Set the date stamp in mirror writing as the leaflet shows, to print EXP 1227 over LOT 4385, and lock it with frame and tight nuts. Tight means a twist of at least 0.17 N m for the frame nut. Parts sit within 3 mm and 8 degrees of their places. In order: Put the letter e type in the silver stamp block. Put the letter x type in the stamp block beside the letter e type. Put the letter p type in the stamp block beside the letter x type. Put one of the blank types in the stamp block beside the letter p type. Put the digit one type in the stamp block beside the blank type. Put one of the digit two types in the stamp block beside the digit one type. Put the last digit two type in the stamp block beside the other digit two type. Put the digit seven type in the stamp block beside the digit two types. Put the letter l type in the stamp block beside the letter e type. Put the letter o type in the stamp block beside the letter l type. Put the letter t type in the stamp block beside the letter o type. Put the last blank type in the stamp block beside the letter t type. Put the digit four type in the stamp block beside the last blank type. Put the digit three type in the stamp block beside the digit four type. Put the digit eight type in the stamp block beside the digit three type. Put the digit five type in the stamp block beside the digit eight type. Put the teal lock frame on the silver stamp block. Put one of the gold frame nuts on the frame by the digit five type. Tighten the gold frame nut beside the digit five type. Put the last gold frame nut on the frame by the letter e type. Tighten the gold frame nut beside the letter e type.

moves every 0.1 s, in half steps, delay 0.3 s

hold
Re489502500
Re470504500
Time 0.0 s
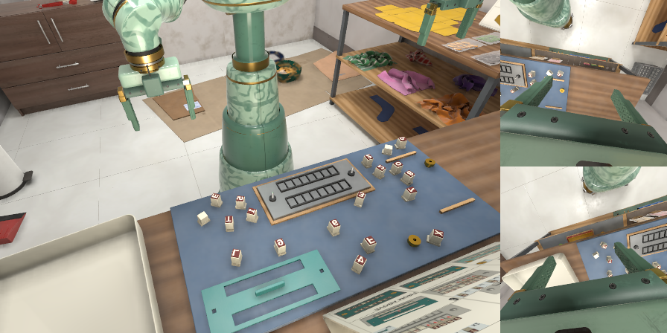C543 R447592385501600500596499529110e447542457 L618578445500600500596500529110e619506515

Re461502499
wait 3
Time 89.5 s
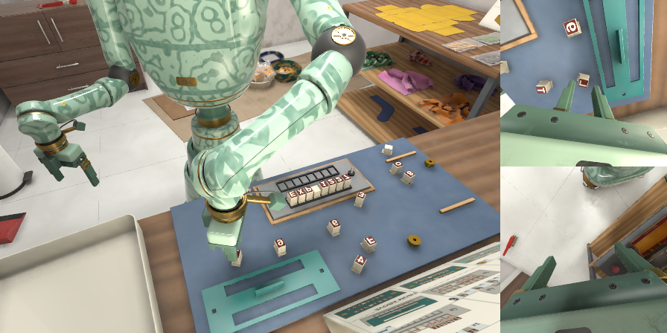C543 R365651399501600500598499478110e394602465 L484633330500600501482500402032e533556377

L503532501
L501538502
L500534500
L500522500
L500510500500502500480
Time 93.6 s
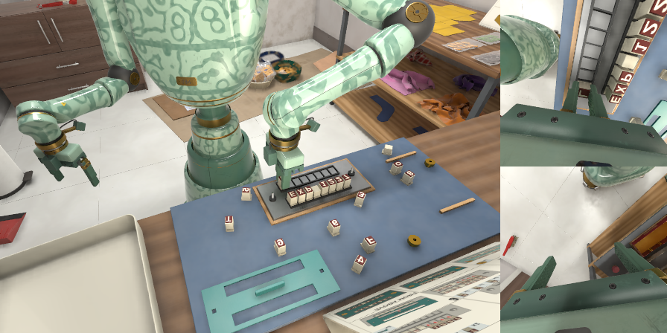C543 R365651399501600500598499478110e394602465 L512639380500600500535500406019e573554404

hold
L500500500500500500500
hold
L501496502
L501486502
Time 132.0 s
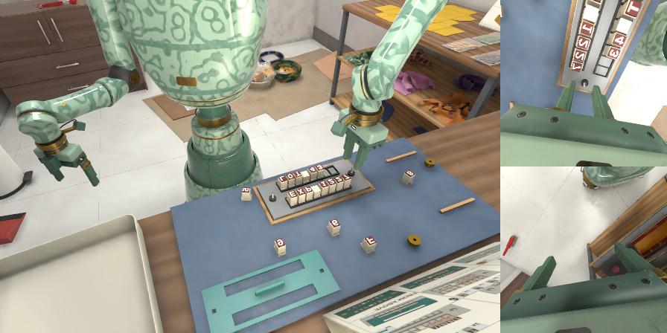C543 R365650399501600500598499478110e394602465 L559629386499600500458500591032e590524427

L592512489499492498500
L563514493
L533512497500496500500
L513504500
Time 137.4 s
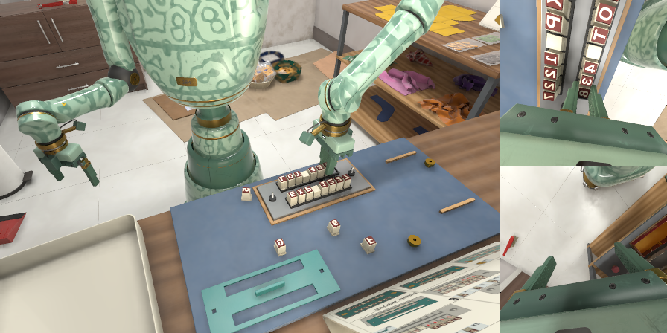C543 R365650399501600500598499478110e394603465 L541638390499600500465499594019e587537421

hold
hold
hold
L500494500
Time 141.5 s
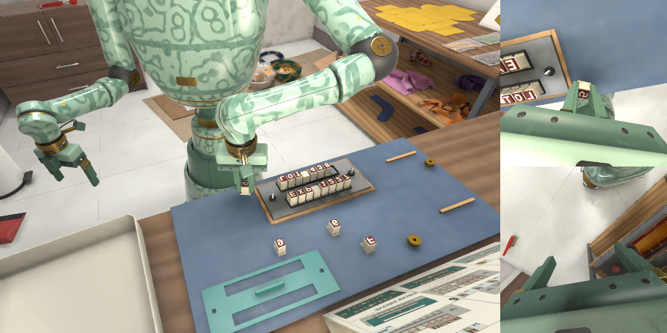C543 R365651399501600500598499478110e394602465 L489635374500600501400500508019e555565394

L581484525502420499500
L595486530500406500500
L598490531500402500500
L598492531500402500500
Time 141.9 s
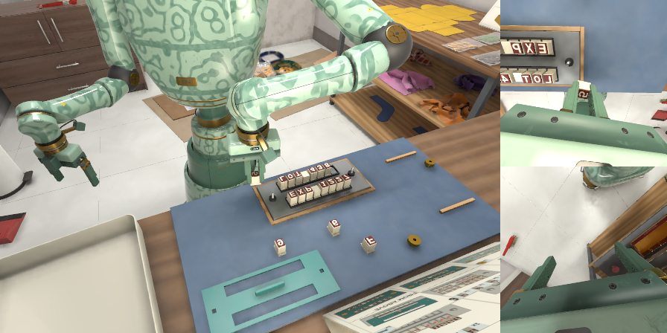C543 R365651399501600500598499478110e394602465 L497629376500600501402500478019e562562397

L600494533502402499500
L600496533502402499500
L598500531502402499500
L595502530500404500500
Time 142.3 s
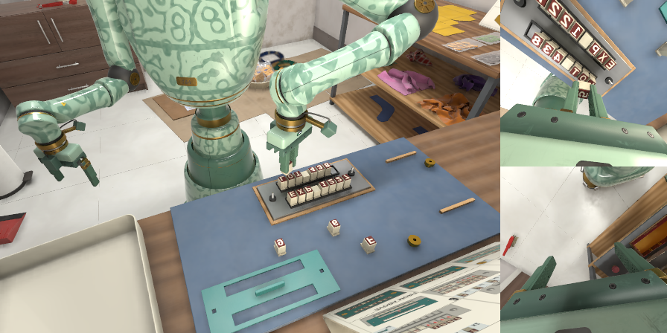C543 R365651399501600500598499478110e394602465 L518627383499600500441500419019e578554412

L593504529500410500500
L569508522502432499500
L541510513502458499500
L519508506499480498500
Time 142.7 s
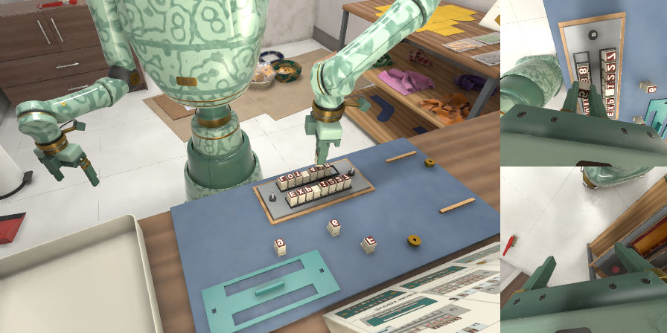C543 R365651399501600500598499478110e394602465 L538627390500600500508500400019e588536423

hold
L501500502500498500500
hold
hold
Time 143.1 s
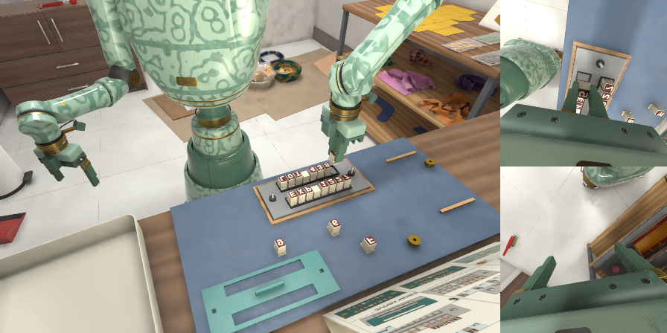C543 R365651399501600500598499478110e394602465 L546629392500600500535500406019e589526424

L500508500
L500518500
L500528500
L500534500
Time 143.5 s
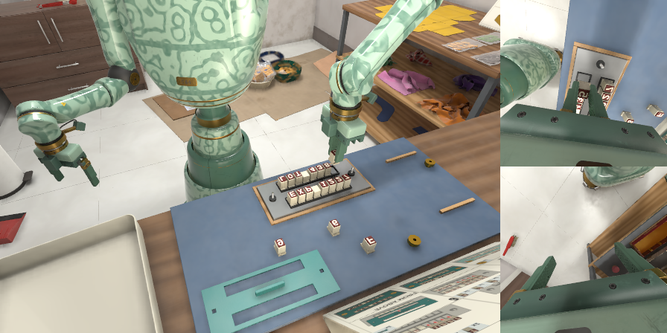C543 R365650399501600500598499478110e394602465 L546629392500600500535500407019e589526425

L500528500
L500520500
L498514501
L500510500
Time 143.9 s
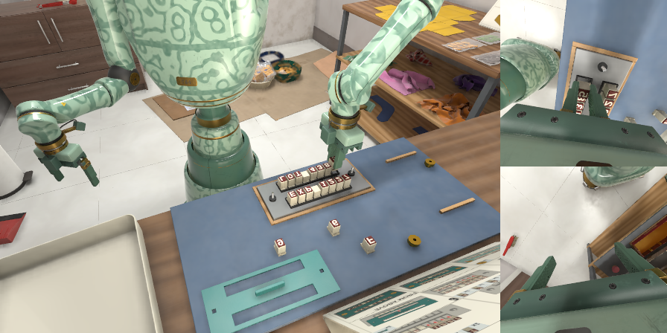C543 R365651399501600500598499478110e394602465 L546635392500600501535501406019e589531424

hold
hold
L500500500
L501492502
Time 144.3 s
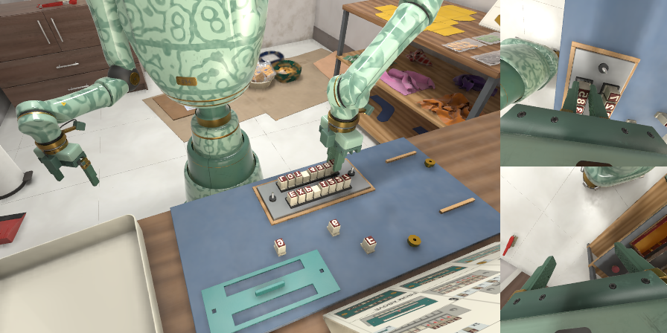C543 R364650400501600500598499478110e394602465 L546637392500600500535500406019e589534424

L503490501
L503494501500498500500
L500500500
L500506500
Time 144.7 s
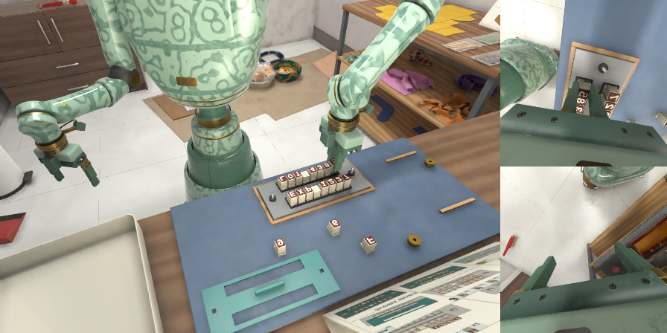C543 R365651399501600500598499478110e394602465 L546636392500600501535500406019e589533424

L500508500
L501508502
L501506502
L500506500
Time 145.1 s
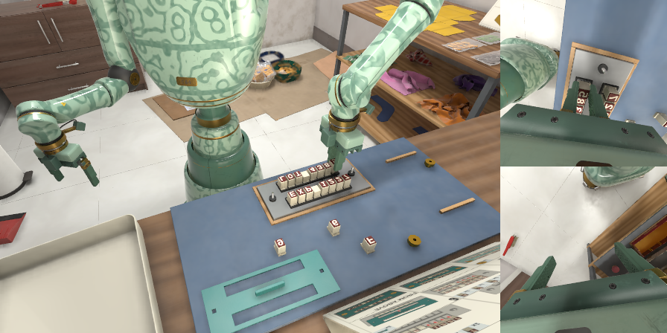C543 R365650399501600500598499478110e394602465 L547637392500600501536501407019e589533424

hold
hold
hold
L500500500500500500510
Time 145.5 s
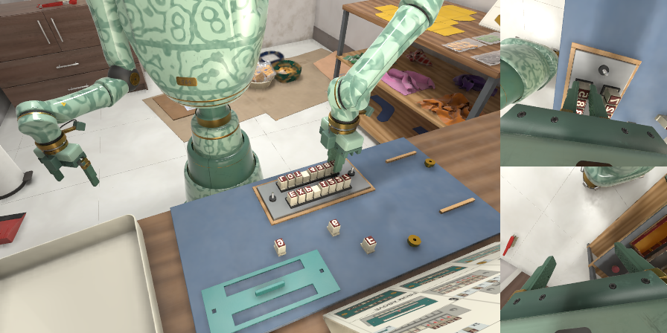C543 R365650399501600500598499478110e394602465 L547638392500600501536501407019e589534424

hold
hold
hold
L498494501
L500484500
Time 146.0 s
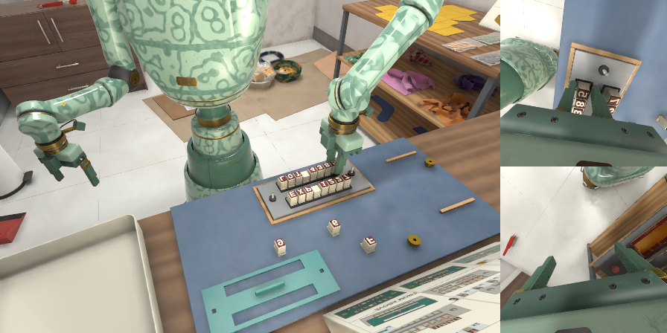C543 R365650399501600500598499478110e394602465 L547638392500600501536501407029e588535424

L500472500
L500466500
L495468493
L489478481
L475486460500500500497
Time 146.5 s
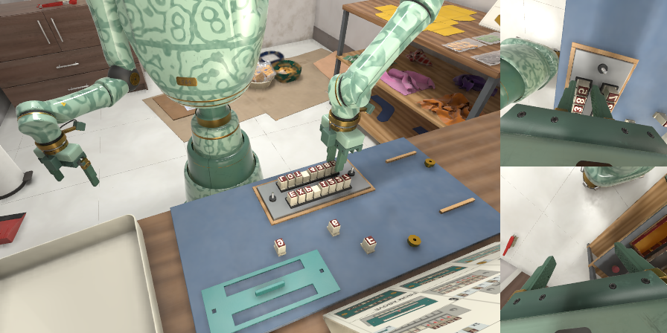C543 R365651399501600500598499478110e394602465 L547635392500600501536501407029e589532424

L459492432
L447494410e475580466
L441494404
L440494400497502499500
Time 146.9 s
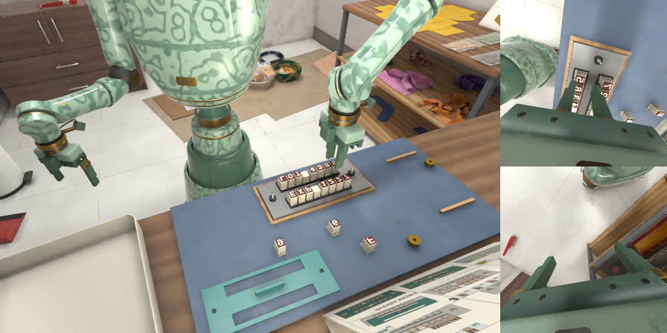C543 R365650399501600500598499478110e394602465 L544630388500600501536501407029e589532424

L440498402498502501497
L440500402498502501496
L440500402
L440502402
